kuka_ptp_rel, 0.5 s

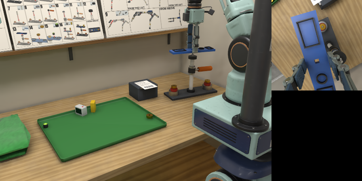R joints 6 31 -26 86 15 67 -106, 518 -224 275, 0 0 -100, 94 -33 0, 53. Torso joints 438. Base. Camera -451 705 568, 79 -49 -36, -53 -85 -2

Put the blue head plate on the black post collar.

PTP_REL {A1 3.71, A2 1.71, A3 1.51, A4 -4.02, A5 -0.54, A6 1.87, A7 -8.23}
GRIP(43.8)
